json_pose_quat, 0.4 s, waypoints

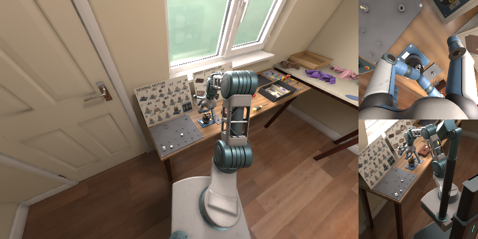R 636 -49 836, 5 -2 -100, 44 -90 4, 0, tips 0 -8 128, 98 0 156, 0 8 128, -97 0 156. Base. Head -1 50. Camera 17 162 1497, 64 -1 -77, -1 -100 0
{"arm": {"position": [0.636, -0.049, 0.836], "rotation": [0.016, 0.973, 0.227, 0.024], "gripper": 0.000, "thumb": [0.000, -0.008, 0.128], "index": [0.098, 0.000, 0.156], "middle": [0.000, 0.008, 0.128], "ring": [-0.097, 0.000, 0.156]}, "base": [0.000, 0.000, 0.000], "head": [-0.011, 0.874]}

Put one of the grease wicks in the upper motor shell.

{"arm": {"position": [0.636, -0.049, 0.830], "thumb": [0.000, -0.004, 0.124], "index": [0.097, 0.000, 0.156], "middle": [0.000, 0.002, 0.122], "ring": [-0.098, 0.000, 0.155]}}
